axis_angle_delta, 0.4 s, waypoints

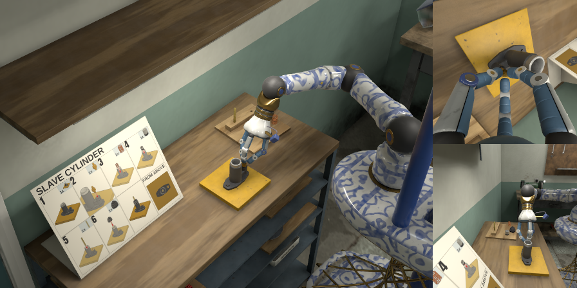R 440 279 88, -4 49 -87, 72 62 32, 9, tips 0 -13 147, 11 6 147, -11 6 146. Camera -471 1300 1381, 53 -52 -67, -70 -72 0

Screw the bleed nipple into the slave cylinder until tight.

position: 0.0 0.4 -0.7; rotation: 0.00 -0.52 0.86 5.3; gripper: 0.1; thumb: 0.0 0.6 0.0; index: -0.4 -0.3 0.0; middle: 0.4 -0.2 0.0
